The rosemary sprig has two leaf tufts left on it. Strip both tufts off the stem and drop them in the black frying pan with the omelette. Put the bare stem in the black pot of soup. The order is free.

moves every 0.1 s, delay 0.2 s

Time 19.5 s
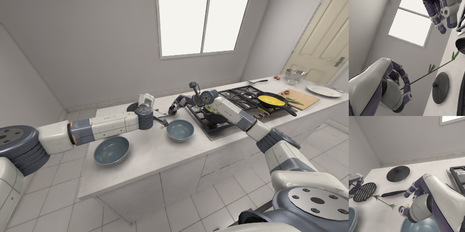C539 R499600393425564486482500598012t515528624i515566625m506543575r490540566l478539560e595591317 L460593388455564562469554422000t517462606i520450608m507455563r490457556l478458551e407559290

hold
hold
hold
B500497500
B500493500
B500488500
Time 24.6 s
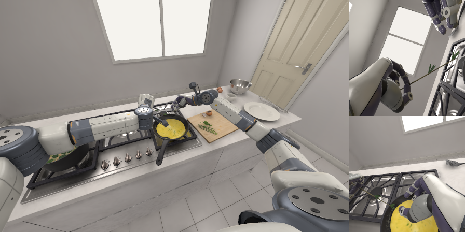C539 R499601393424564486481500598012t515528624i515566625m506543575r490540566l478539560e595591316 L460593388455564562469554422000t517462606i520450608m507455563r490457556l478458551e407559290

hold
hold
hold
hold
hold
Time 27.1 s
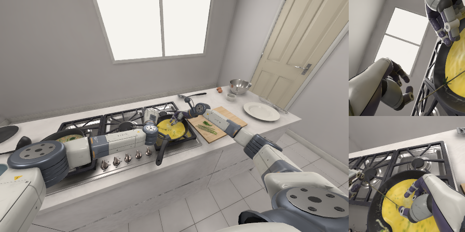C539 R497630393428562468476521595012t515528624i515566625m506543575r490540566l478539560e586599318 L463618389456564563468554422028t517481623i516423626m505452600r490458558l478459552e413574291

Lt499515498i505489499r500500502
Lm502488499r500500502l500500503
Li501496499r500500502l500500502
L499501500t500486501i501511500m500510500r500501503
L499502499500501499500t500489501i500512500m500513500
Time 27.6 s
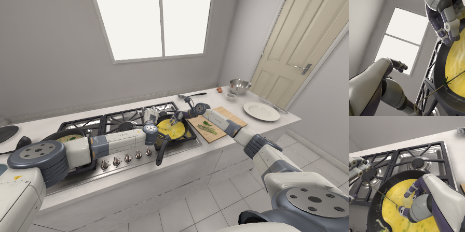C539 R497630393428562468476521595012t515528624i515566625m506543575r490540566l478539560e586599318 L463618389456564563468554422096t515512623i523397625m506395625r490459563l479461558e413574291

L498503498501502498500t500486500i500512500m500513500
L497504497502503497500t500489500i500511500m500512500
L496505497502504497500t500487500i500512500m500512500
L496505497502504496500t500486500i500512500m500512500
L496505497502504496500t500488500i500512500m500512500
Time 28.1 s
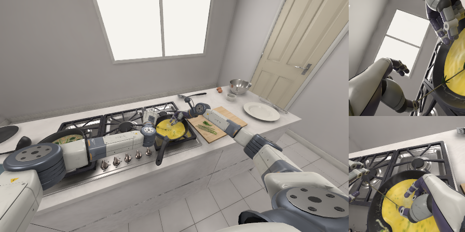C539 R497630393428562468476521595012t515528624i515566625m506543575r490540566l478539560e586599318 L462620388461564566467557425062t515492624i524416626m506414625r490460566l479461560e410575289

L496506497503504496500t500490500i500512500m500512500
L495506497503504496500t500491500i500512500m500512500
L496505497502504496500t500491500i500511500m500512500
L496505497502503496500t500490500i500506500m500505500
L496505497503503496500t500497500i500504500m500505500
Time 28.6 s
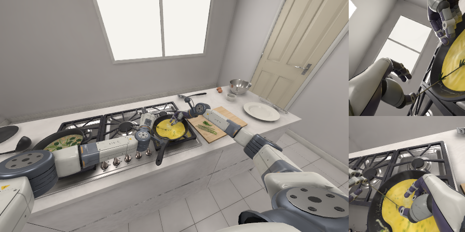C539 R497630393428562468476521595012t515528624i515566625m506543575r490540566l478539560e586599318 L460622387469564570466562429030t515477624i524433626m506431625r490460566l479461560e406578286

L495506497503504497500t500496500m500503500
L495506498502504497500t500499499i500502499m500501499
L496507499502504496500t500493498i500504499m500503499r500500498l500499498e494504495
L495507500503504496500t500499500i500501500m500501500r500500501l500499500
L495509502502504496500t500496500i500501500m500502500r500499500l500500499
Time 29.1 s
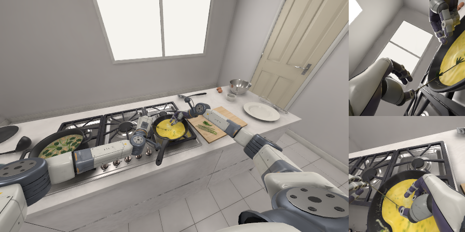C539 R497630393428562468476521595012t515528624i515566625m506543575r490540566l478539560e586599318 L458625386479563575466567434015t515469624i524440625m506438625r490460565l479461559e401582282

L495510505502503497500t501494499i499502499m500503499r500499498l500500498
L496511508501502498500t500501500i500498500m500499500r500500501l500500501
L497509509t500503501
L498507508m500498501r500500502l500500502
L499505506
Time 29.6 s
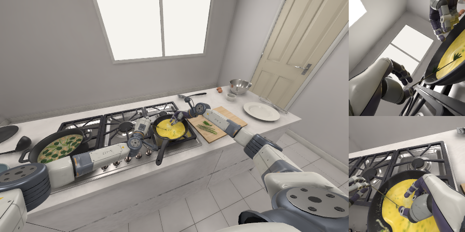C539 R497629393428562468476521595012t515528624i515566625m506543575r490540566l478539560e586599318 L456629388485561578466571438010t515465623i523440625m506440624r490460565l478461558e401585281

L500504504
hold
L500500501l501500500
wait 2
Lt500495500i500503500m500503500
L500499499t500494500i500504500m500505500
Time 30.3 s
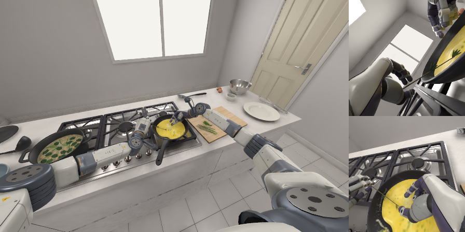C539 R497629393428562468476521595012t515528624i515566625m506543575r490540566l478539560e586599318 L456631391485561578466571438015t515469625i524438625m506438625r490459566l479461560e403587281

Li500504500
Lt500495500i500504500m500505500
Lt500495500i500504500m500505500
Lt500495500i500504500m500505500
Lt500497500i500505500m500505500
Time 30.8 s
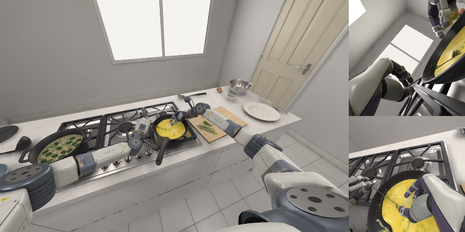C539 R497630393428562468476521595012t515528624i515566625m506543575r490540566l478539560e586599318 L456631390485561578466571438002t515461625i524444625m506445625r490459566l479461560e402587281

Lt500496499i500501500m500501500
Lt500491497i499502499m500502498r500500499l500500499
Lt501486495i499503498m500504497r500500497l500500497
Li499505497m499506496
Li499507498m499507497r500500497
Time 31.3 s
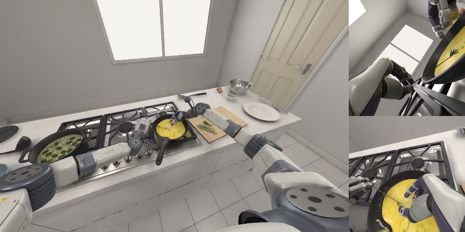C539 R497630393428562468476521595012t515528624i515566625m506543575r490540566l478539560e586599318 L456631390485561578466571438000t515459625i524445626m507446626r490459565l479461559e402587281

Lr500500497l501499498
R500500500501501500500 L500497501499499500500i498506498l501499498
R501500499503503500500 L501491501496498501500t501488496r500500497l501499498
R502501499506506500500 L504485502493497503500r500500497l500500498e501478509
R503501498509509501500 L506482502490495505500l500500498e505469514
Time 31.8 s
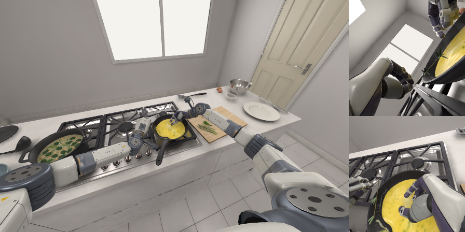C539 R497629393428562470477520595012t515528624i515566625m506543575r490540566l478539560e587599317 L456630391484563576467569436000t515455623i523447625m506449625r490459561l479460555e403585282

R502501497510510501500 L508482503487494505500r499499497l500500498
R502500497510510501500 L509485504486494505500l500500498
R501500497510509502500 L508489504487495505500l500499498
R501501498509508502500 L507492503488495505500t500495498i500503499m500502499r500499498
R500501498507507501500 L506493502491496504500t500499500i500501500m501500500r500498499
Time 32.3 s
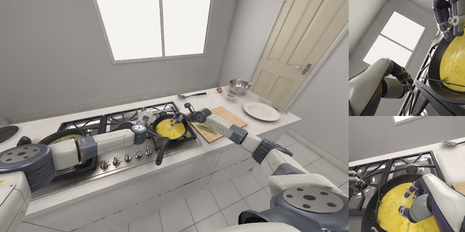C539 R498630392424565493493503600012t515528624i515566625m506543575r490540566l478539560e593601311 L459623392472575560468552421000t516455624i523446625m506449625r490459557l479459552e407571289

R500500499505505501500 L505494502493497503500r500499501l500500501
R500500499503503500500 Lt500498499m500501499r500500503l500501502
L501498500498499500500r500501503l500501503
R500500500500501500500 L500500500i500502499
Lr500500501
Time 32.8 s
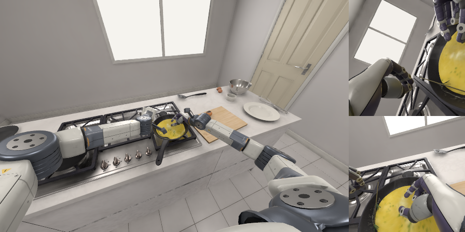C539 R498630392423564504501495600012t515528624i515566625m506543575r490540566l478539560e594605308 L461620392466579550470541414000t516456624i524446625m506448625r490458559l478459553e412565292

Lr500500501l501500501
hold
Lt499503501i500494502m500503498
Lt499520504i500479504m499511485r500501501
Lt498540503i496462502m499513467r500500502l500500501
Lt499546500i493458498m500507456r500500502l501501503
Lt501534497m501498466r500500502l500502503
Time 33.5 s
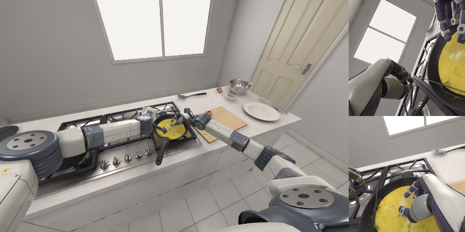C539 R498630392423564504501495600012t515528624i515566625m506543575r490540566l478539560e594605307 L461620392466580550470541414007t515466626i524433628m505455616r490459561l479460555e412565292

Lt501522496i494484496r500500502l500501503
Lt501511497i497494498r500500502
Lr500500502
Rt500504500i500496500 L499500499t500494501i499504501r500501502l500500501
R498498500500502500500t500504499i500497499m500500499r500500499l501500499 L492496495t500485500i500512501
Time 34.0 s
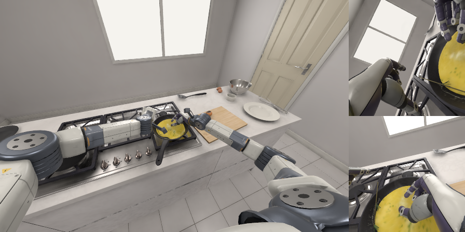C539 R498630392423564504501495600012t515528624i515566625m506543575r490540566l478539560e594605307 L461620392466580550470541414069t515511624i515395624m506457575r490459564l478461559e412565292

R495494501499505500500t500504500i500497500m500500499r500501500l501500500 L483492490t500485498i500512501e481490492
R491489502498508500500t500503499i500497499r500500499 L472488484t500489495i500509499e471486487
R489486503497511499500t500501501i500499501m500500501r500500501 L465486478499499499500t500490488i500510489e463485480
R486484504496514499500t500502500i500498500m500500501r500500499 L461487474497499498500t500489485i500512484e461484477
R483482505495517499500t500499501i500500501r500500501e469511506 L460489473496498497500t501488487i501511484e462485474
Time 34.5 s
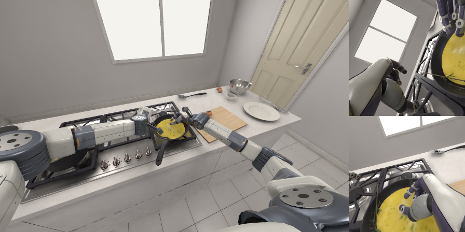C539 R496626393424564509509497600005t515532624i515562625m506543574r490540566l479539560e590608308 L453616387466580550470541414045t516494621i515410625m506457575r490460566l478461559e401560287

R482487505495518499500r500500499 L460494473495497496500t501487493i501509491e464489473
R480490505495518500500r500500501e478504505 L461495473494497495500i501510497e467488471
R478496503496516500500r500500499e481485523 L464498474494497495500t501489499i501512499e471490472
R481499503496514499500r500501500e495464533 L469497478495497495500t500501499i500501499m500500499e476491475
R486502504496514499500r500500499e496456534 L472497480495498496500t500500499i500501499m500500498r500500498l501500498e480491476
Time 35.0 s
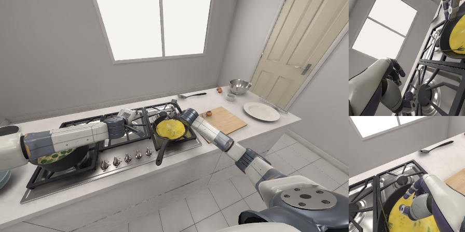C539 R487621396429566525538505593006t515532625i516562626m506543574r490540566l479539560e576610314 L433613373469585542476536410018t517476607i517428608m506457575r490460566l478461559e384555273

R486505504495516499500e486462529 L473497481495498496500t500497500i500504500m500499500r500500501l501500500e481491476
R482505504495517499500e472473524 L473497481496498496500t500503500i501504500r500500501e483492477
R478505503495518499500e462484519 L477498484497498497500t500501500i501506499m500500499r500500499l500500499
R476506504494518499500e457491513 L483499489498499498500t500499500i500500501m500500501r499500500l500500501
R476506504494518499500r500500501e453493509 L492500495498499499500i500502500m500500499r500500499l500499500
